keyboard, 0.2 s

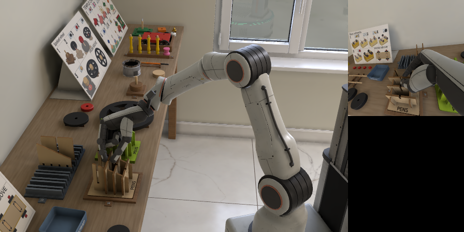R -200 914 1247, -17 69 -70, -97 -1 22, 0, tips 21 53 176, 23 79 177, 9 64 89, -14 61 79, -31 59 72. Base. Camera 1023, 1 52 86, 100 -1 0

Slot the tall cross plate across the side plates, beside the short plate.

> r2 index 0 2 0
